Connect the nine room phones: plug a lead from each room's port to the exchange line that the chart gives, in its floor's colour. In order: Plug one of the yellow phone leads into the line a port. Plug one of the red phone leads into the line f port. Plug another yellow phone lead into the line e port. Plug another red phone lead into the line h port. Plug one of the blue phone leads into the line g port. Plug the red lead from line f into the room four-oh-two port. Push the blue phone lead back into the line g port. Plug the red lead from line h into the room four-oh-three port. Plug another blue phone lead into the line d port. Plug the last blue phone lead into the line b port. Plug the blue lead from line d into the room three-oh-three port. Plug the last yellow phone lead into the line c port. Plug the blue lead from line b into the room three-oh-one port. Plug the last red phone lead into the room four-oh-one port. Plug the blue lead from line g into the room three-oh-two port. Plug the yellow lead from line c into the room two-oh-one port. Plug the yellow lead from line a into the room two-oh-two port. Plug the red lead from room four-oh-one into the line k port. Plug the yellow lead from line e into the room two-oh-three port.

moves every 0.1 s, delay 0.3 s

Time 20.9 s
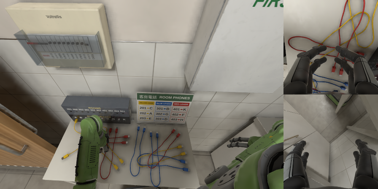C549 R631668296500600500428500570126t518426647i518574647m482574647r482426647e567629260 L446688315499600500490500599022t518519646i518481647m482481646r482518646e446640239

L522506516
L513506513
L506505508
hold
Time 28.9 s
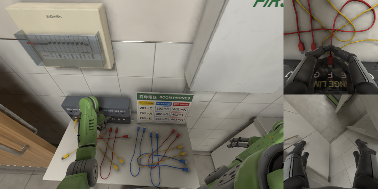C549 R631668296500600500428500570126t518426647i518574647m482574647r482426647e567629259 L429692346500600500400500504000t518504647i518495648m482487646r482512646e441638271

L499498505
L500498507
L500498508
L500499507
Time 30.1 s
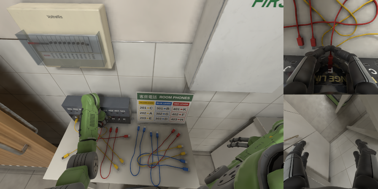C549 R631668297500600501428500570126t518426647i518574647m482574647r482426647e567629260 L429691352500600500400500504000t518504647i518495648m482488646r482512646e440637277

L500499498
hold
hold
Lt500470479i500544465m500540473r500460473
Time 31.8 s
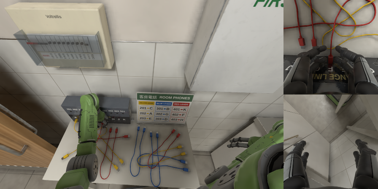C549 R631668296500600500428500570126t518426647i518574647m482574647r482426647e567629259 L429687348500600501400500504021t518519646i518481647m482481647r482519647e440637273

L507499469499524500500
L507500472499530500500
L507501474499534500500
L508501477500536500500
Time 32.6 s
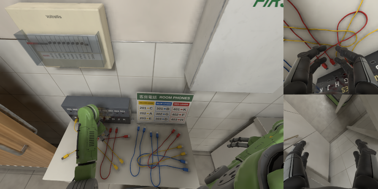C549 R631668296500600500428500570126t518426647i518574647m482574647r482426647e567629259 L436687326500600501435499576021t518519646i518481647m482481647r482518647e444641252

L513500484500539499500
L513501484500538500500
L514502484500536500500
L515502485500533500500
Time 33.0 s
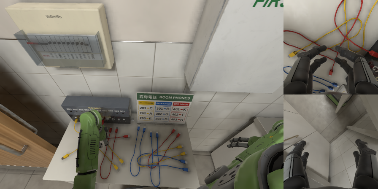C549 R631668296500600500428500570126t518426647i518574647m482574647r482426647e567629259 L441687319500600500488500599021t518519646i518481647m482481647r482518647e445640244

L515502487500530500500
L515502487500526500500
L514502487500523500500
L514503487500521499500
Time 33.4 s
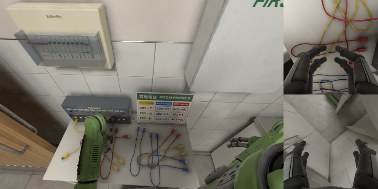C549 R631668296500600500428500570126t518426647i518574647m482574647r482426647e567629260 L447688314500600500531500595021t518519646i518481647m482481647r482518647e446639238

L515503486499519499500
L516504485500515500500
L516504485500511500500
L516505486500506499500
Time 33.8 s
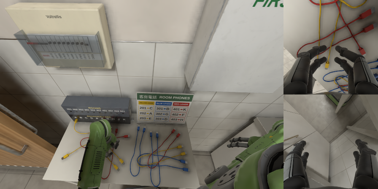C549 R631668296500600500428500570126t518426647i518574647m482574647r482426647e567629260 L454689308500600500560500580021t518519646i518481647m482481647r482518647e446638233

L513505488500503499500
L509506491
L505505495
L502502498
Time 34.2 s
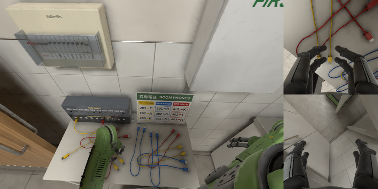C549 R631668296500600500428500570126t518426647i518574647m482574647r482426647e567629260 L460691303500600500569500572021t518519646i518481647m482481647r482518647e444638228

hold
hold
L499500499
hold
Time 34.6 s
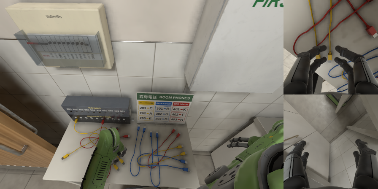C549 R631668296500600500428500570126t518426647i518574647m482574647r482426647e567629260 L462692301500600500569500572021t518519646i518481647m482481647r482518647e444639227

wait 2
L501506498
L502512497500499500500
L501514497
L500512498
L500509499
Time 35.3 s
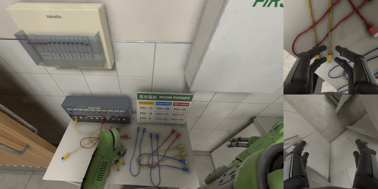C549 R631668296500600500428500570126t518426647i518574647m482574647r482426647e567629260 L463695301500600500569500573021t518519646i518481647m482481647r482518647e443639227

L499505500t500498500i500504500m500503500r500497500
Lt500496500i500506500m500505500r500494500
L499501499t500496500m500505500
Lt500496500i500506500m500505500r500494500
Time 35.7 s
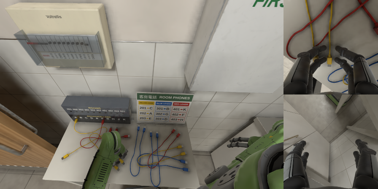C549 R631668296500600500428500570126t518426647i518574647m482574647r482426647e567629260 L463699301500600500568500573020t518518646i518482647m482482647r482518647e443640226

Lt500496501i500506500m500501500r500499500
Lt500496500i500506499
Lt500495500i500506499
Lt500494499i500505499r500499499
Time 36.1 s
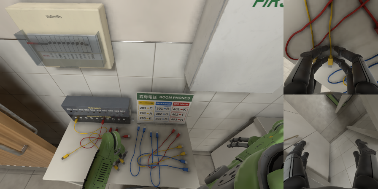C549 R631668296500600500428500570126t518426647i518574647m482574647r482426647e567629260 L463700301500600500568500573008t518513647i518489647m482485647r482514648e443640226

Lt500495500i500505500
Lt500495500i500505500
Lt500494500i500506500
Lt500493499i500506499
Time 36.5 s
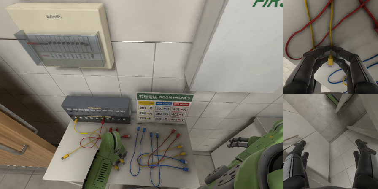C549 R631668296500600500428500570126t518426647i518574647m482574647r482426647e567629260 L463700301500600500568500573000t518508648i518494648m482485647r482514647e443640226

Lt500491496i500512495m500510497r500490497
Lt500479488i500529482m500528486r500472486
Lt500469479i500543467m500541473r500459474
Lt500468477i500545462m500544469r500457469
Lt500469478i500544463
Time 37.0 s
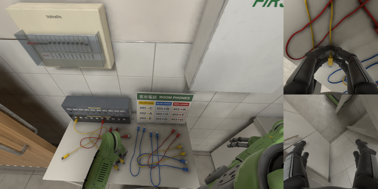C549 R631668296500600500428500570126t518426647i518574647m482574647r482426647e567629260 L463699301500600500568500573000t518506648i518494648m482486647r482513647e443640226

Lr500458470
hold
Li500545463
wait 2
L499494499
L499489499
L498484500
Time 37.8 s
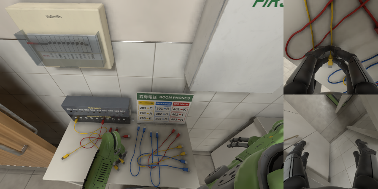C549 R631668296500600500428500570126t518426647i518574647m482574647r482426647e567629260 L463700301500600500568500573000t519504647i518495648m482487646r482512646e443640226

L495481501
L489483503
L483488506500498500500
L479492508500495500500
